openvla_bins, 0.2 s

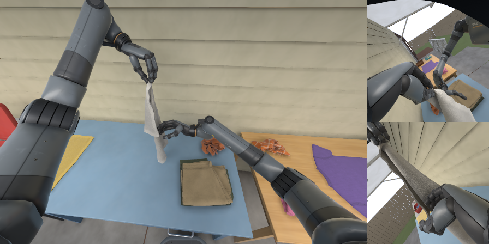R -100 52 594, -85 41 -34, -53 -57 62, 44, tips 17 17 123, 26 77 124, 6 77 124, -15 77 121. L -135 -170 484, 22 82 53, -95 6 29, 0, tips 19 -37 124, 24 -55 126, 6 -51 126, -13 -47 121. Base. Head 0 43. Camera 1622, 0 -73 -68

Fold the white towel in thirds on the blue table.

126 129 126 128 145 143 116 128 128 128 128 128 128 128 128 128 128 128 128 128 128 128 128 128 128 0 128 128 128 128 128 128 128 128 128 128 128 128 128 128 128 128 128
